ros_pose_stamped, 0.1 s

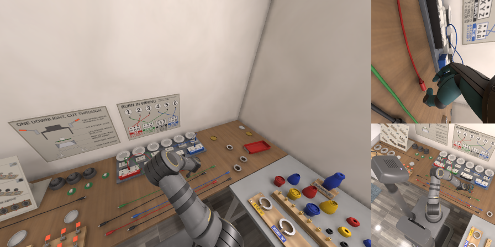R 488 -189 25, -2 -55 -83, 100 -3 0, 10, tips 14 23 90, 14 56 92, 5 37 62. Base. Camera 20 122 756, 75 -34 -57, -42 -91 0
pose: {position: {x: 0.4876, y: -0.1889, z: 0.0251}, orientation: {x: 0.686, y: 0.669, z: -0.207, w: 0.200}}
gripper: {position: 0.0102}
thumb: {thumb_x: 0.0142, thumb_y: 0.0234, thumb_z: 0.0902}
index: {index_x: 0.0144, index_y: 0.0559, index_z: 0.0915}
middle: {middle_x: 0.0051, middle_y: 0.0366, middle_z: 0.0621}
base: {forward: 0.0000, left: 0.0000, turn_left: 0.000}

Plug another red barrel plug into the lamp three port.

pose: {position: {x: 0.4867, y: -0.1880, z: 0.0188}, orientation: {x: 0.684, y: 0.672, z: -0.202, w: 0.200}}
thumb: {thumb_x: 0.0140, thumb_y: 0.0234, thumb_z: 0.0904}
index: {index_x: 0.0142, index_y: 0.0562, index_z: 0.0917}
middle: {middle_x: 0.0048, middle_y: 0.0368, middle_z: 0.0614}
